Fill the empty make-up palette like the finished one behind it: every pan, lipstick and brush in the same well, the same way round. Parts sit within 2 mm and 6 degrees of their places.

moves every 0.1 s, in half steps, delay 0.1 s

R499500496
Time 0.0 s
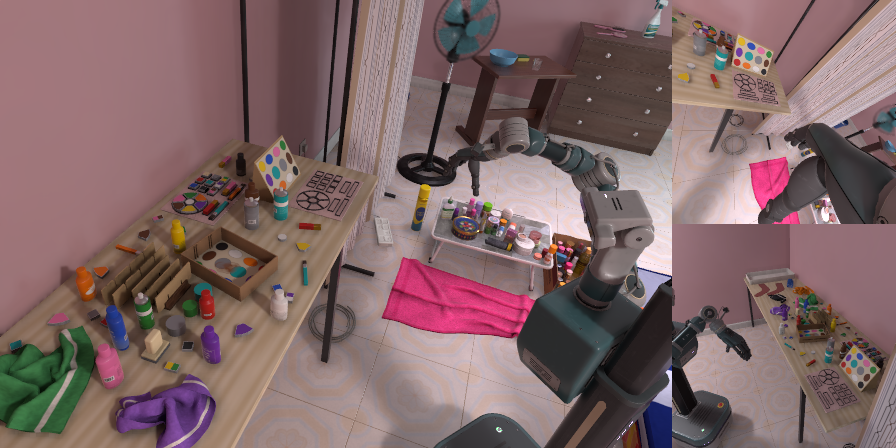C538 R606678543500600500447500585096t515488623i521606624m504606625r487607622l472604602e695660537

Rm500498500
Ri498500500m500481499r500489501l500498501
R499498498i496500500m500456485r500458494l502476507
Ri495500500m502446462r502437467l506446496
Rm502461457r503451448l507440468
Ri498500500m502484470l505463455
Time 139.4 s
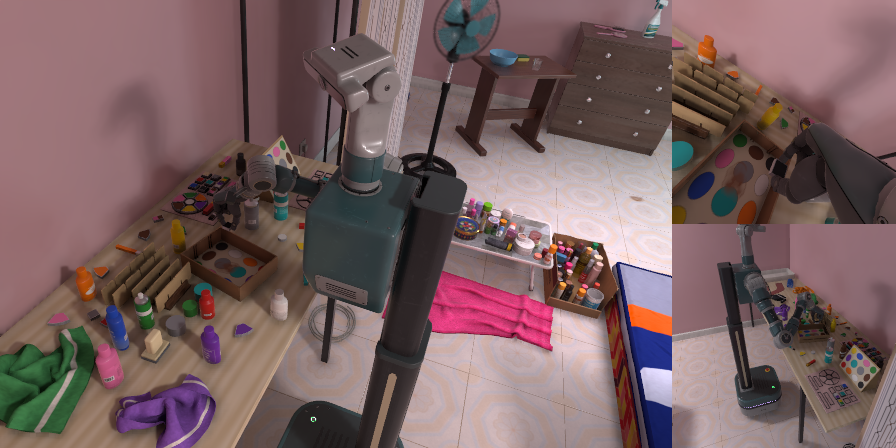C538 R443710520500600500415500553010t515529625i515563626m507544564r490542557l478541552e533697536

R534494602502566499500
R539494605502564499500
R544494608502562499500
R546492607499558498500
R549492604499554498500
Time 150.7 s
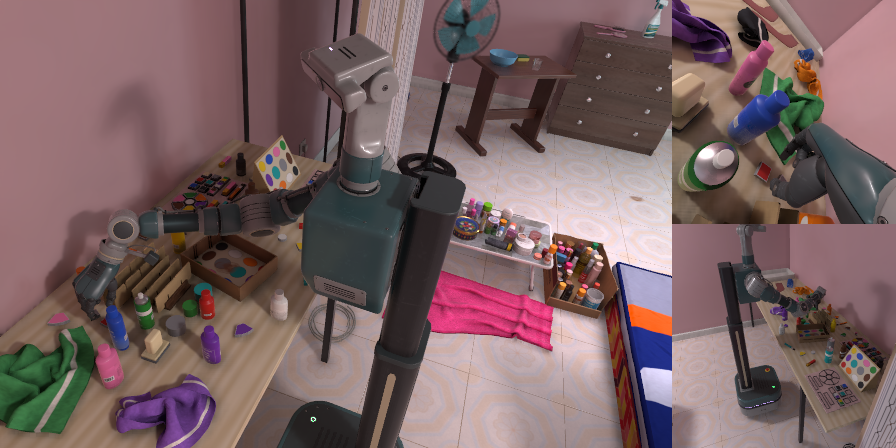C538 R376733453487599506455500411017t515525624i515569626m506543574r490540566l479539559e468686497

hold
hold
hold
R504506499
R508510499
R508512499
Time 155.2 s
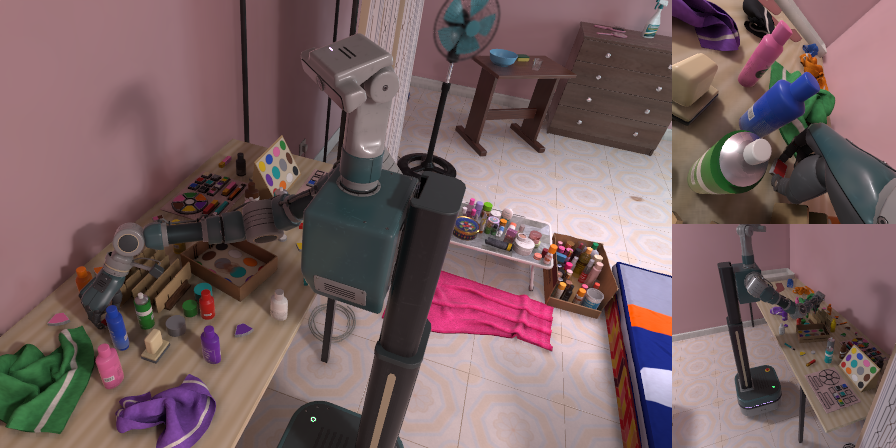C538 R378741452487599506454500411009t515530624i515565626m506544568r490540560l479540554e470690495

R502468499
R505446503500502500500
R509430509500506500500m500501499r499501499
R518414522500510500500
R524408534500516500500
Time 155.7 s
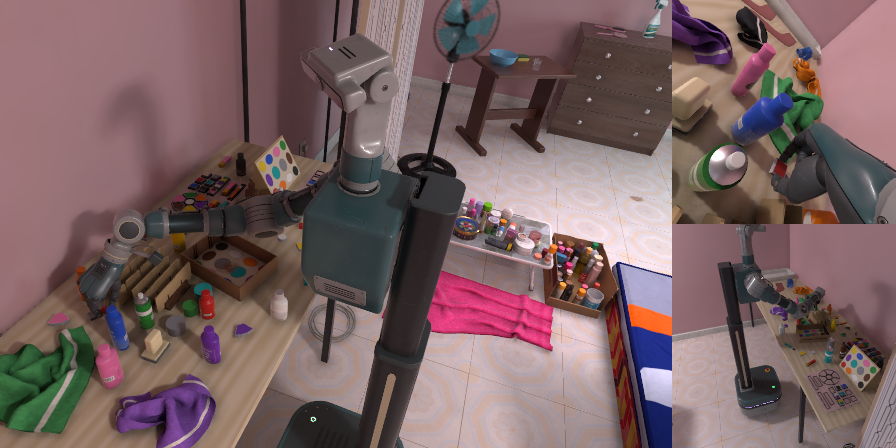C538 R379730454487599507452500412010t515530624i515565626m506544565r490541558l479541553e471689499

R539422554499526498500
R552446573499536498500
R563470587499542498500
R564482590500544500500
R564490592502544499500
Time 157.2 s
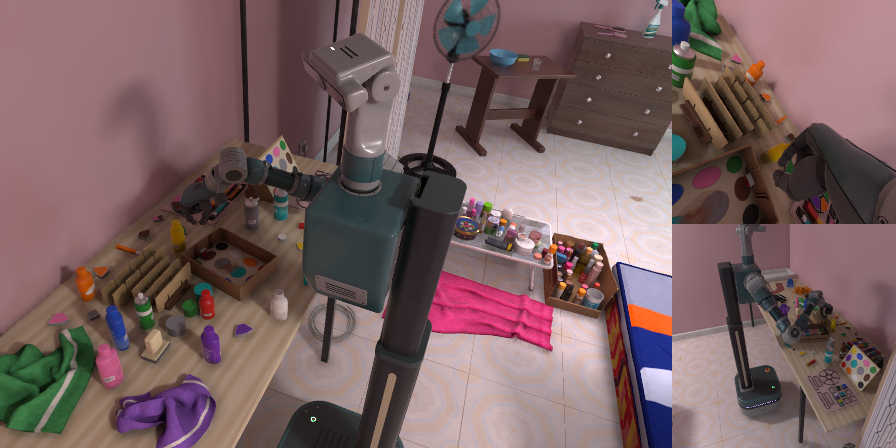C538 R424709520499599514400499500001t515535624i516559625m507543570r490540562l479539556e518694537

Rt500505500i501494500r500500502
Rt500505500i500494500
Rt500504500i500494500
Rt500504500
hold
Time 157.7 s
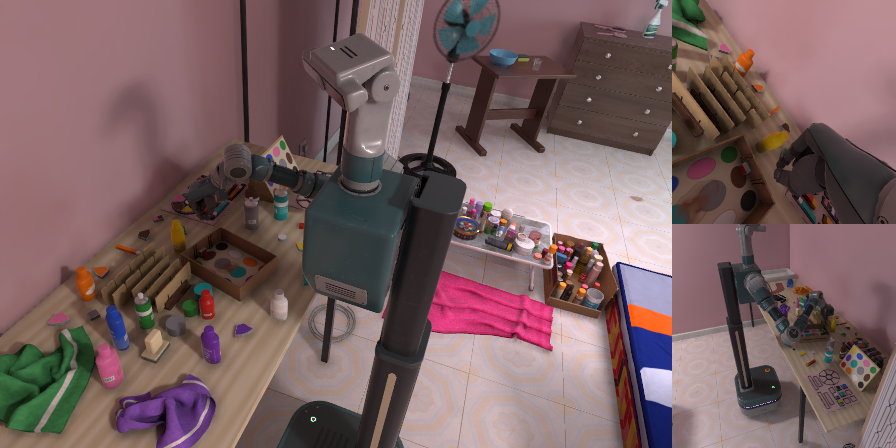C538 R425709523501599514400500506000t515540624i516553626m506544574r490540566l479539560e521693538

R504500494503494501500t500497501i499505501
R506502492506486500500t500488500i499515501
R511508488511474501500t500485500i499514500
R514512485515460501500t500486499i499517499
R520522479520448504500i499509499
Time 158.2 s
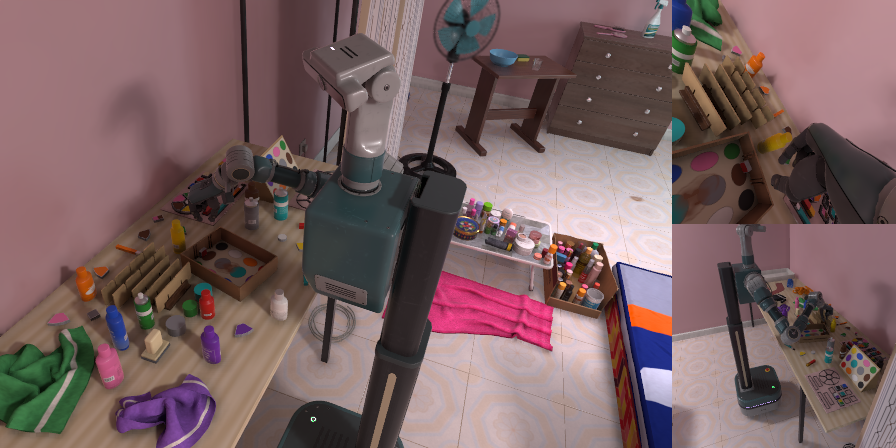C538 R427710522498598519400500493011t515528625i516564626m506544574r490540566l479539560e523692539

R522530478526438508500
R524538477527430512500
R523542480526428515500
R520546483522432516500
R516548486518438517500
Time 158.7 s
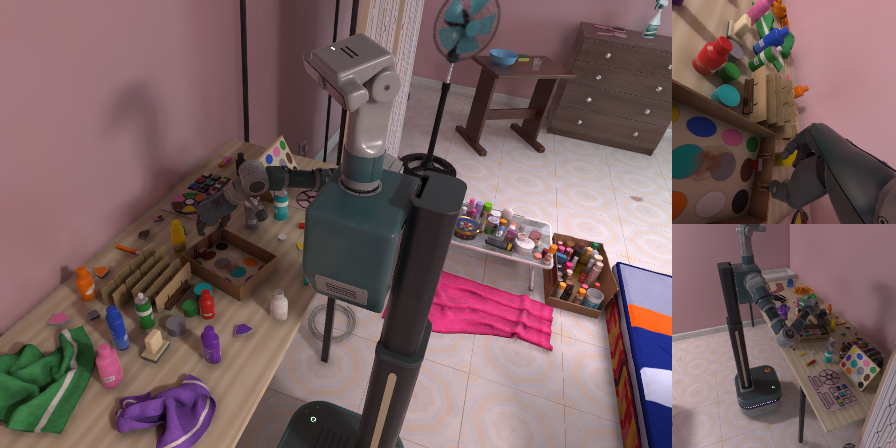C538 R431718518475591534420500440020t515522624i515571626m506544574r490540566l479539560e535687545

R511548490516444518500
R506546494512452517500
R499542498508464512500
R494534500505478509500
R488526502502488506500
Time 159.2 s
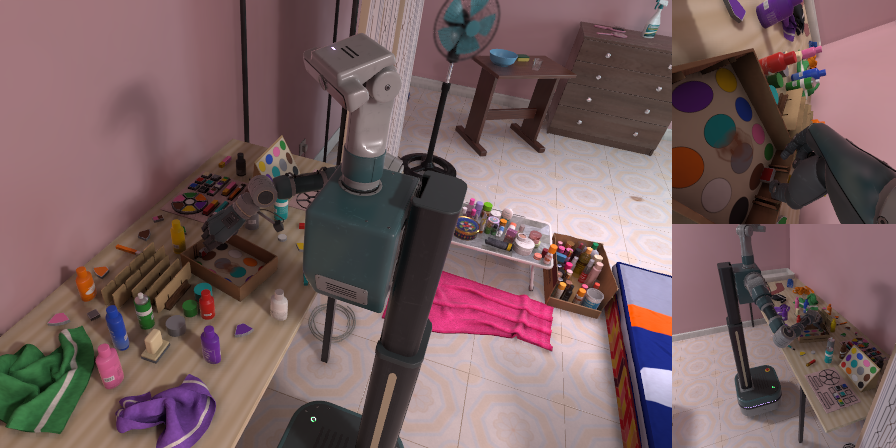C538 R431730516450582528451500413020t515522624i515571626m506544574r490540566l479539560e542680549

R486518503
R487510504
R491506503
R492502503
hold
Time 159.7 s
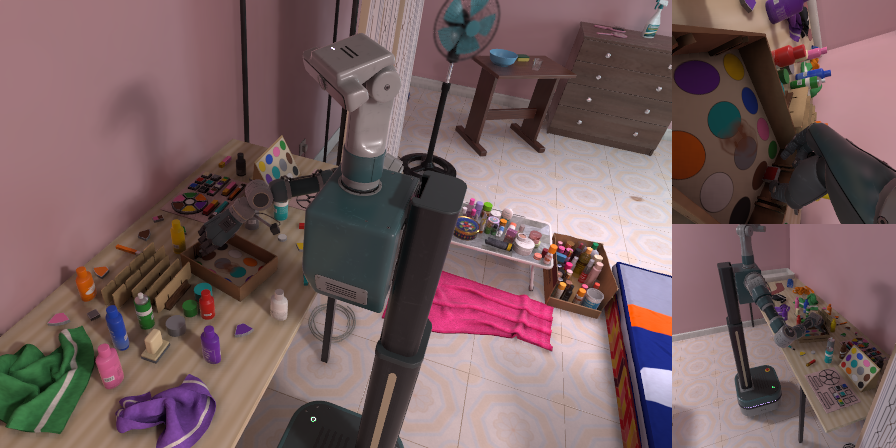C538 R428734517448581526454499411020t515522624i515571626m506544574r490540566l479539560e540681548

hold
hold
R499500498
R496502501502500499500
R495504504502498499500
R495506504
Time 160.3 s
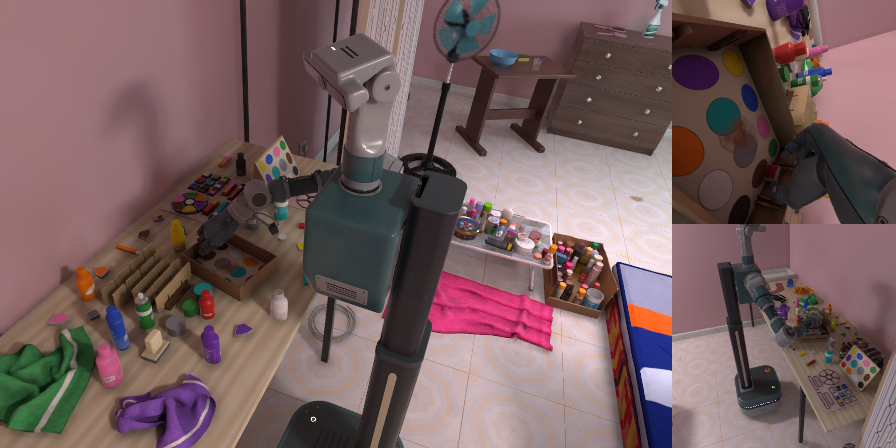C538 R427734518448581527454500411020t515522624i515571626m506544574r490540566l479539560e539682548

R494508502
R496510499
R496508499
R494508500
R494508502
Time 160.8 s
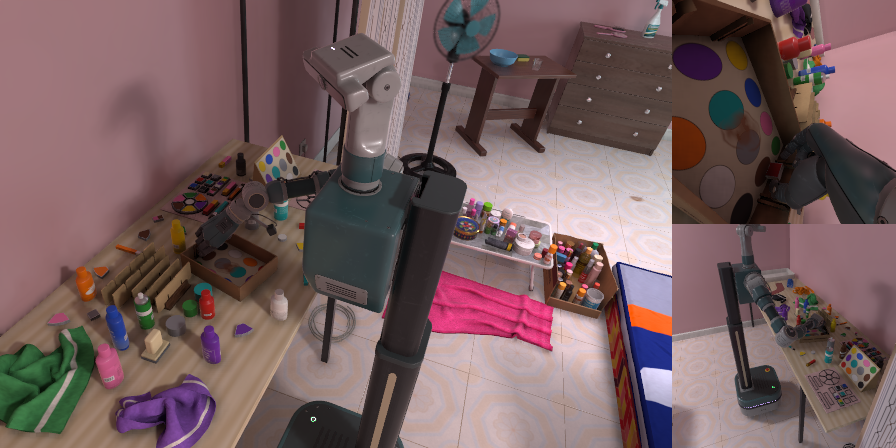C538 R425736519448581526455500411020t515522624i515571626m506544574r490540566l479539560e537683548

R494510502
R494508502
R496506499
R497506499
R497504499
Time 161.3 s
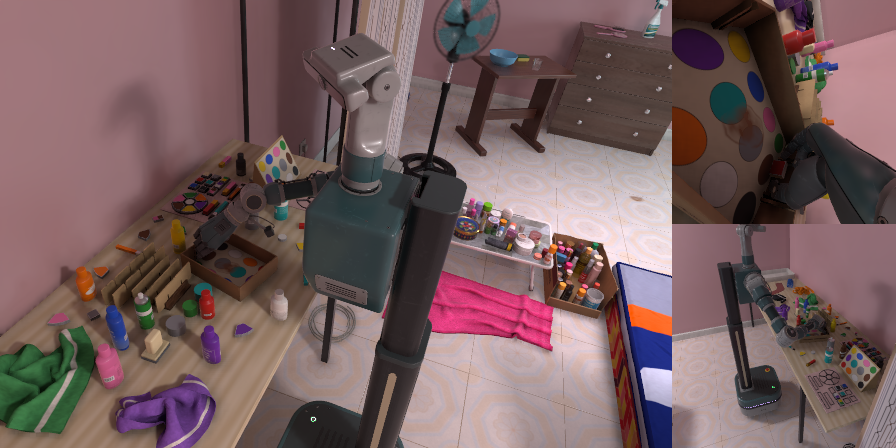C538 R424739520448581526455500411020t515522624i515571626m506544574r490540566l479539560e536684547

R497502499
R499500498
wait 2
Rt500505500i500494500
hold
Rt500505500i500494500
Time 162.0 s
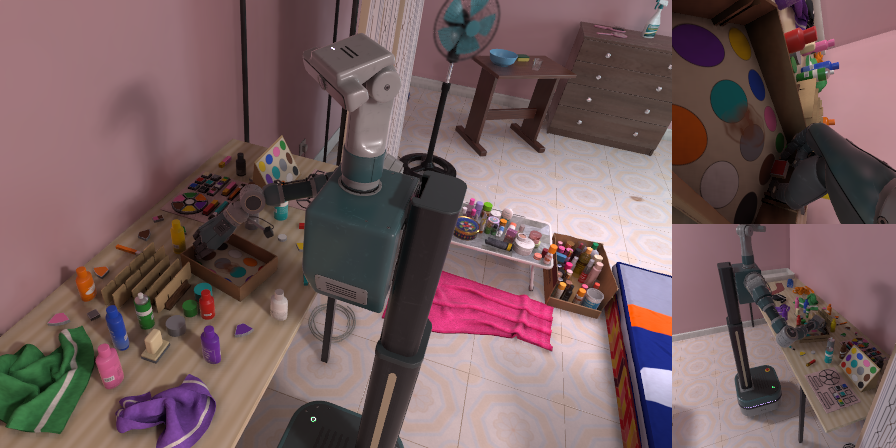C538 R423739520448581526455500411019t515523624i515570626m506544574r490540566l479539560e535685546

Rt500504500i501494500
Rt500504500i501494500
Rt500501499i500497499
Rt500505499i500494498m500500498r500500499l500500499
Rt501508498i501492497m500500497r500500497l500500497
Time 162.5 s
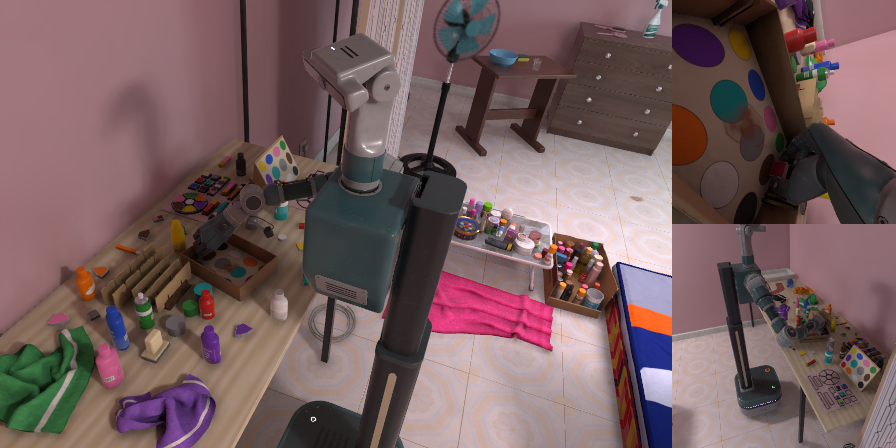C538 R423739520448581526455500411011t515527625i515564626m506544574r490540566l479539560e535684546

Rm500500497
Ri501493498m500500497r500500497l501500497
Rm500500497r500500497
Rm500500497l501501498
Rm500500497r500500497l500501498
hold
Rm500500497r500501498l500501498
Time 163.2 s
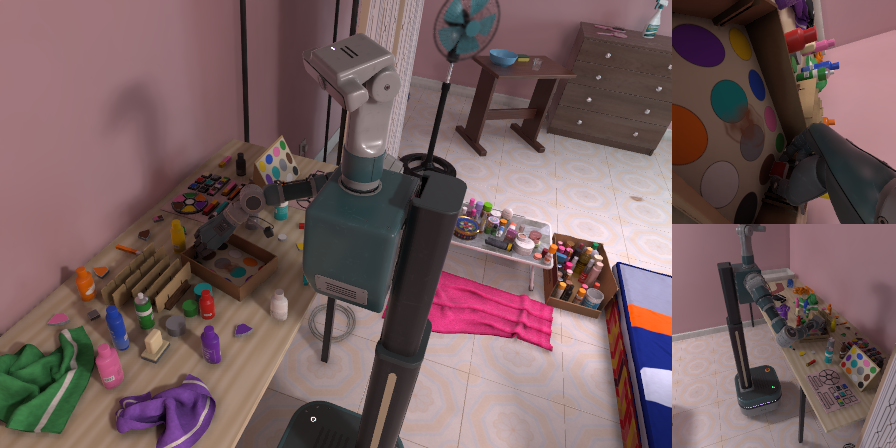C538 R423739520448581526455500411011t515528624i515563625m507544568r490540560l479540554e535684546

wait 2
R503496497m500501499r500501499l500501499
R506492494
R510488492498500494500
R513486489494500489500
R517486488489500478500
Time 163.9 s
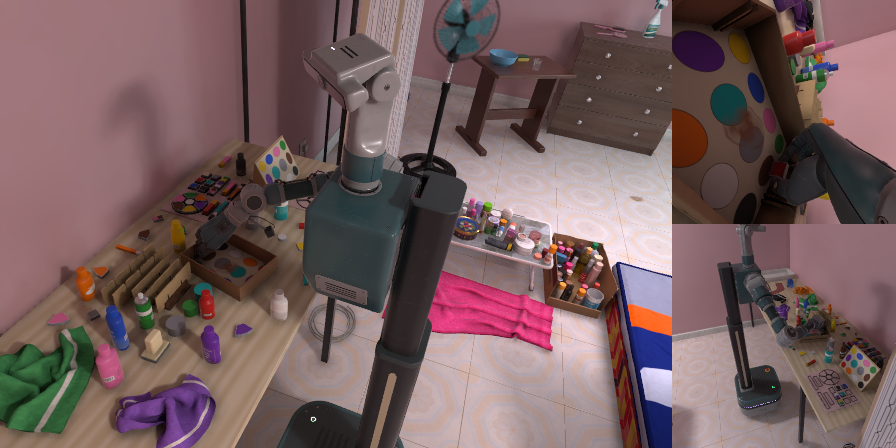C538 R425738520449582526455500411011t515528624i515563625m507545565r490542558l478542552e536684547

R522488484485500469500
R524490484482500466500
R524492484482500464500
R526492483482500464500
R525494481484500463500
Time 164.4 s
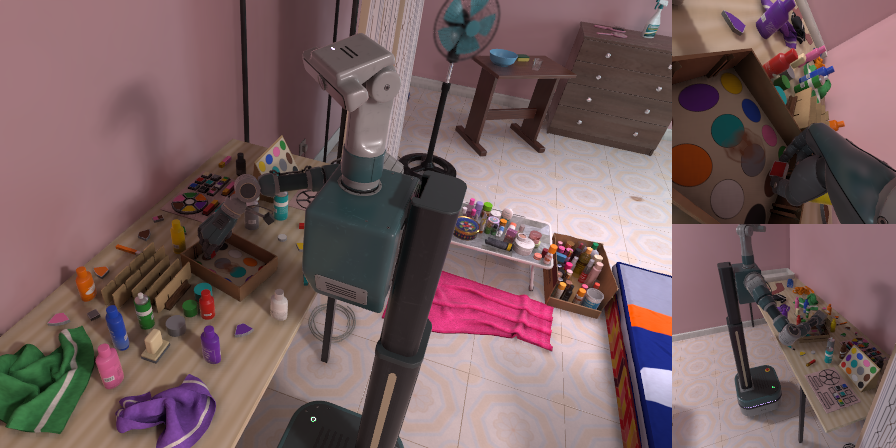C538 R431736516471595514455500411011t515528624i515563625m507545565r490542558l478542552e532681548

R527496480484500463500
R526498483482500464500
R526498483482500464500
R526500483482500464500
R524500484484500463500
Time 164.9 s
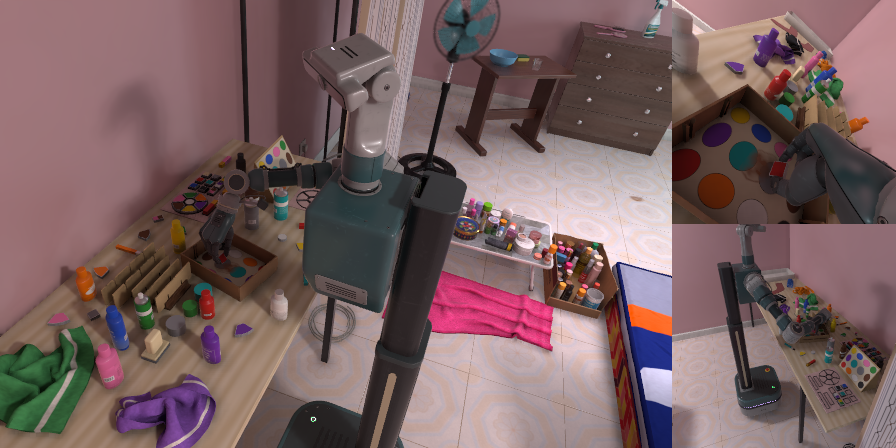C538 R438736511502600499455500411011t515528624i515563625m507545565r490542558l478542552e525682548

R522500484484500463500
R518502485482500464500
R517504488482500464500
R515506489484500465500
R514508491484500465500
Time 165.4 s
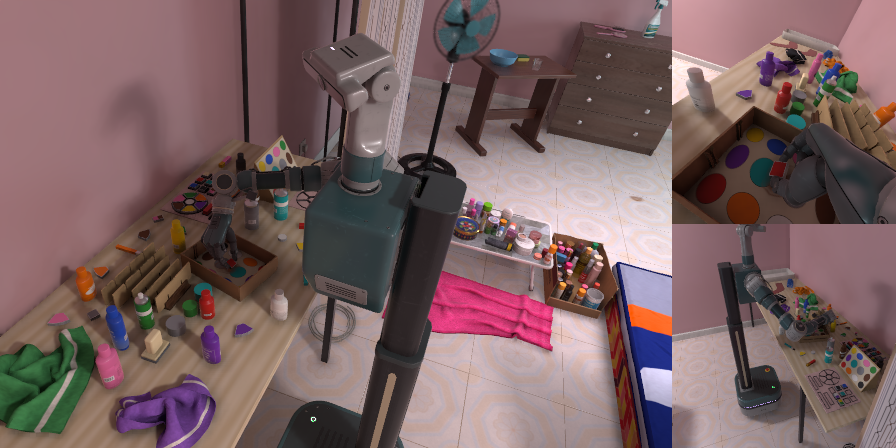C538 R445736507534593483455500411011t515528624i515563625m507545565r490542558l478542552e517684545

R512508492485500467500
R508506493485500469500
R504506494491500480500
R501504497494500489500
R503502497
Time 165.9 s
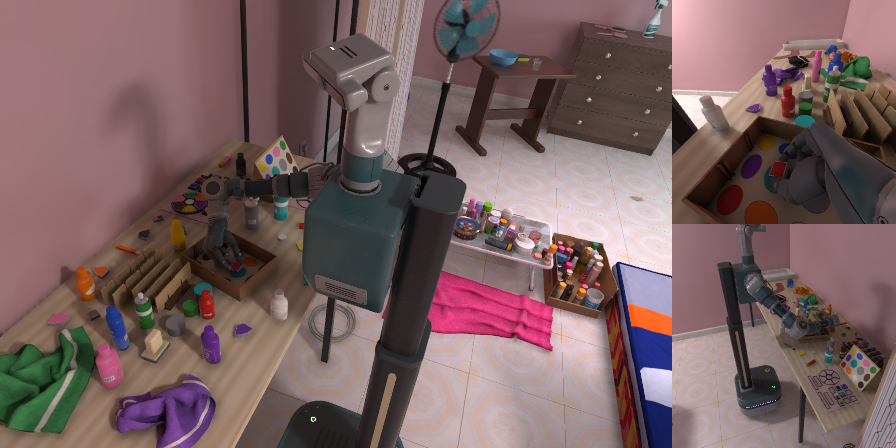C538 R448738505556578472455500411011t515528624i515563625m507545565r490542558l478542552e508686540

hold
R501500497
hold
hold
R501502497
R501506497
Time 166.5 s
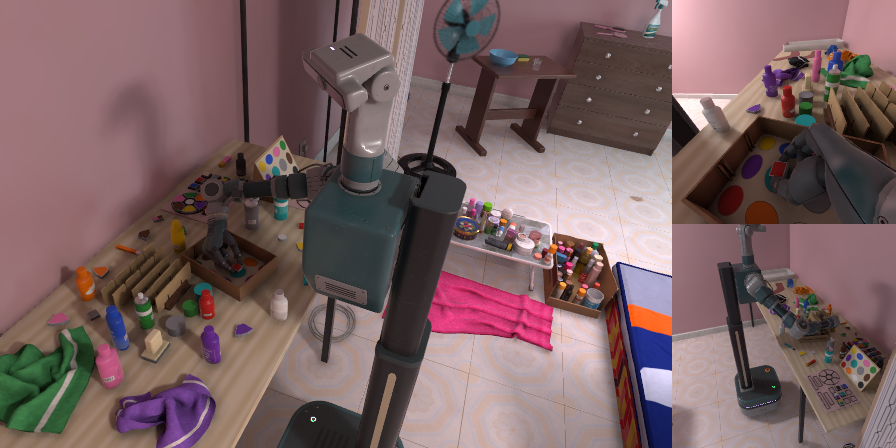C538 R448738505558576471455500411011t515528624i515563625m507545565r490542558l478542552e508687540

R501508497
R501508497
R502506499
R502504499
R501502497
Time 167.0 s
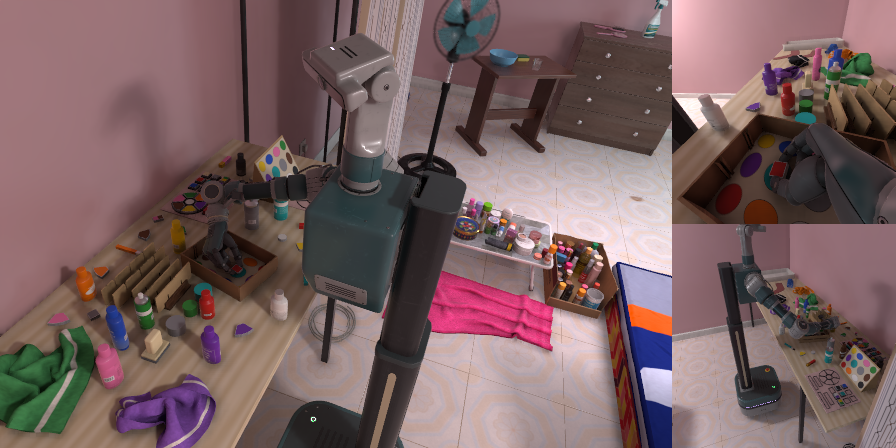C538 R448740505558576471455500411011t515528624i515563625m507545565r490542558l478542552e507687539

R501502496
R501502497
R501502497
R501502497
R501504497
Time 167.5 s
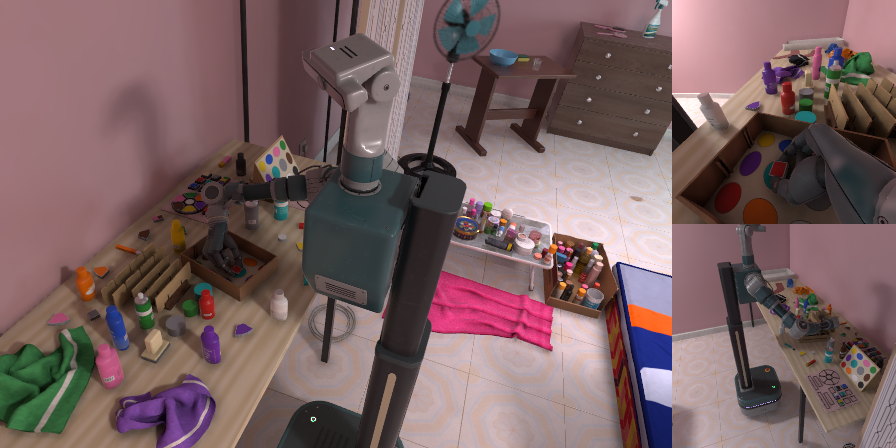C538 R448741505558577471455500411011t515528624i515563625m507545565r490542558l478542552e507687539

hold
R501498497
hold
hold
hold
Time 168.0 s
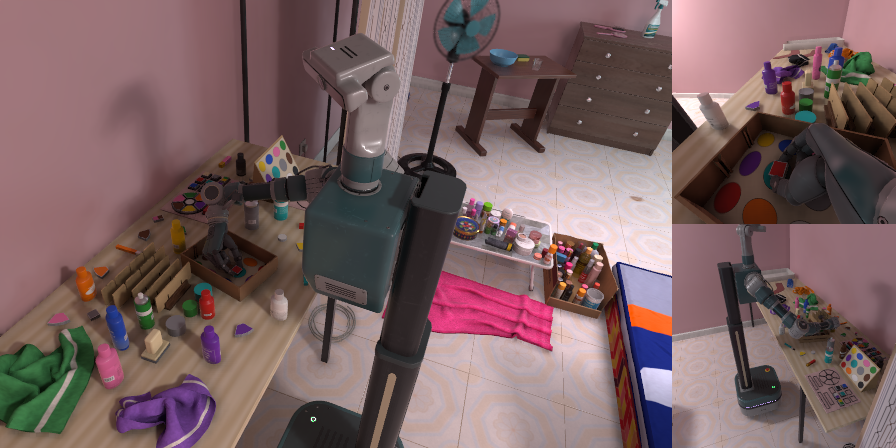C538 R448741505558576471455500411011t516528624i515563625m507545565r490542558l478542552e507688539

hold
hold
Rt500505499i501496499
Rt500501500i500499500
Rt500499500i500501500
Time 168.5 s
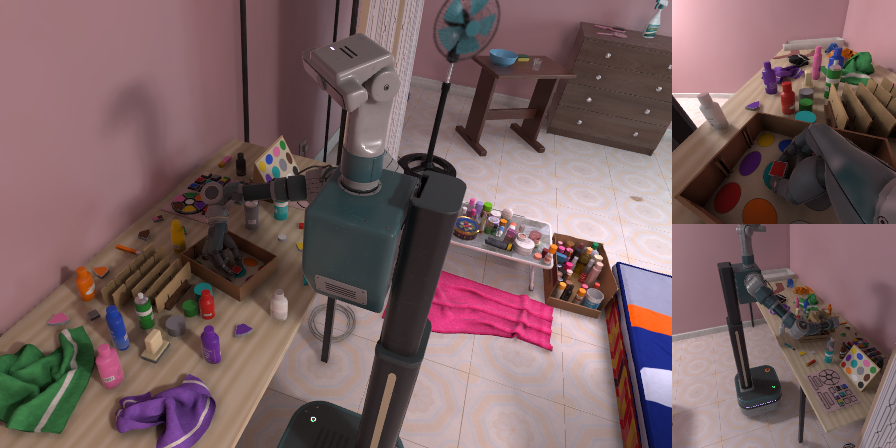C538 R448741505558576471455500411011t516528624i515563625m507545565r490542558l478542552e507688539

Rt500498500i500501500
Rt500498500i500502500
Rt500498500i500502500
Rt500496500i500506500m500500502r500500502l500499501
Rm500498504r500499504l500498503
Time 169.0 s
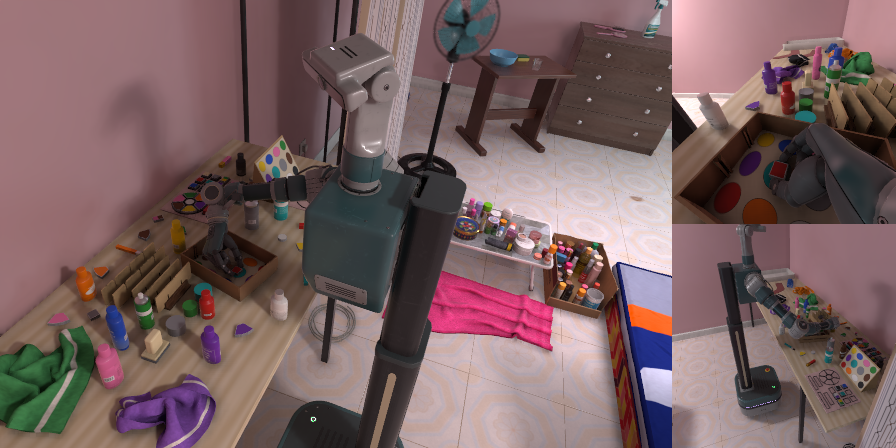C538 R448741505558577471455500411016t516525624i515566626m507545565r490542558l478541552e507688539

Rm499500506l500499502
Rm499500506r500500504l501499505
Rm500500502r500501503
R502498499t499500500m500500502r500500502l501499504
R502496499503500503500m500500502r500500502l500500502
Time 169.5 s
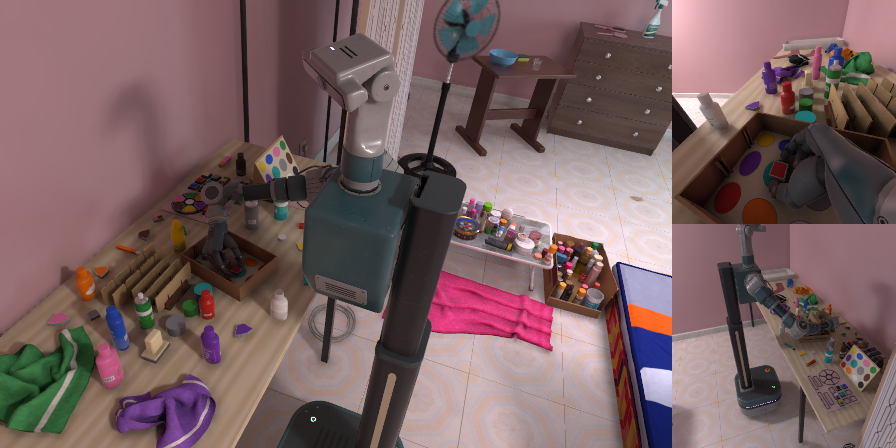C538 R448741505558576471455500411021t516522624i515571626m506544571r490541564l479539558e507688539

R504494499506500513500
R505494496511500522500m500500502r500499501
R508494497514500529500r500499501
R507494496517500532500
R507494496518500536500
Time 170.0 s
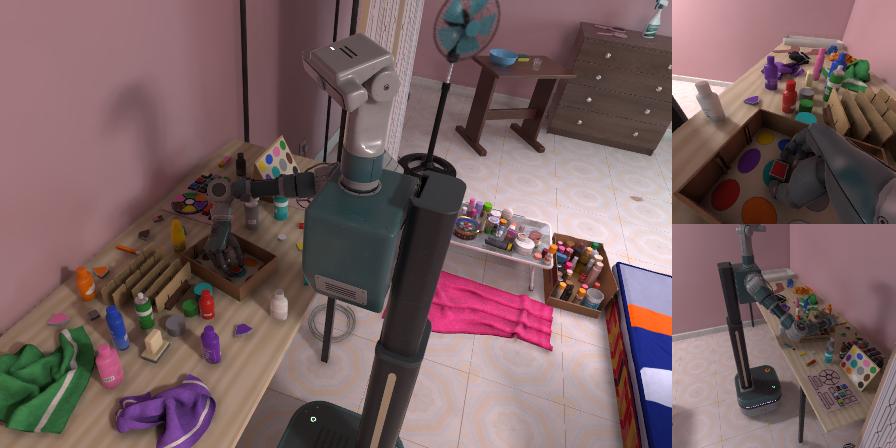C538 R448740506544587478455500411021t515522624i515571626m506544574r490540566l479539559e513687542

R509494495518500536500
R509494495516500537500
R509494495516500535500
R509496495518500534500
R507496496516500530500
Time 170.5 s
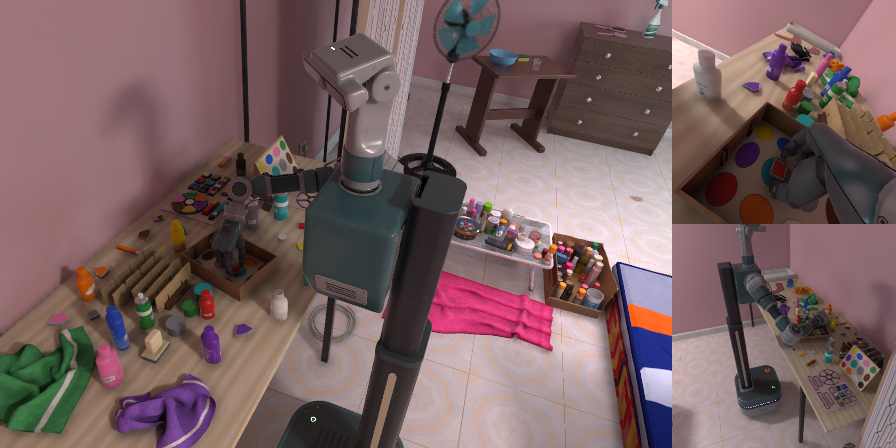C538 R449739506515599493455500411021t515522624i515571626m506544574r490540566l479539559e527683547

R504496494512500523500
R503498497507500515500
R501500497503500508500
hold
hold
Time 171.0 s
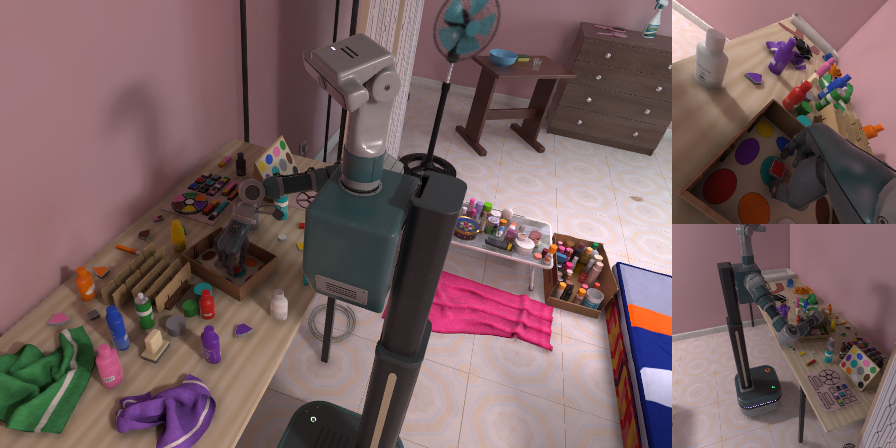C538 R449739505500600500455500411021t515522624i515571626m506544574r490540566l479539559e535681549

hold
R503498497500502500500
R504498499
R504502501500502500500
R504508499
R501512497
R501512497
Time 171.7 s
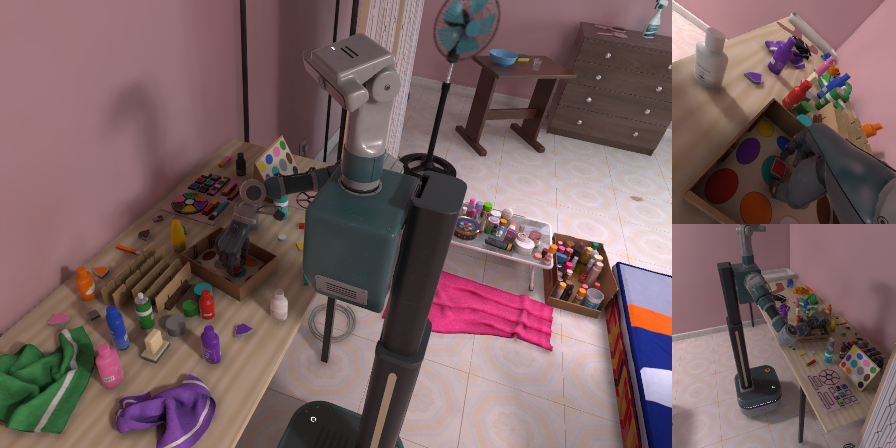C538 R450740506500600500454500411021t515522624i515571626m506544574r490540566l479539559e536681549

R501512497
R501498497i499501500
hold
hold
R501500497
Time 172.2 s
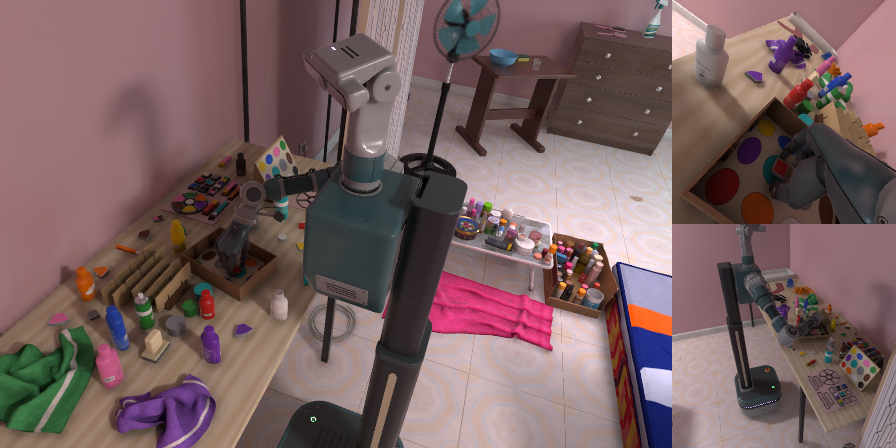C538 R449741506500600500454500411021t515522624i515571625m506544574r490540566l479539559e535681548

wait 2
Rt500504500i500496500
Rt500505500i500495500
R502498499t500505500i500494500
Rt500505500i500494500
Rt500504500i500494500
